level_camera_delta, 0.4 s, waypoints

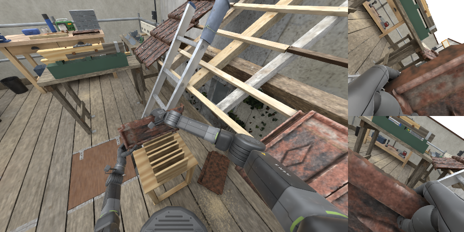R -122 540 488, -31 93 21, -47 -34 82, 15, tips 17 39 124, 21 70 127, 4 68 127, -13 70 122, -29 72 110. L -270 668 407, 68 -13 72, 72 -6 -69, 47, tips 15 -16 124, 21 -78 126, 4 -78 125, -12 -78 122, -27 -81 109. Base. Head 0 40. Camera 1332, 0 71 70, 100 0 0

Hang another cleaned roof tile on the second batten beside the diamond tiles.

R501488500500500500485t502527488i500491498m500494498r500501500l500498500 L500499499500500500473t502477498i501507501m500508502r499510500l499512500 B500500501 E502500
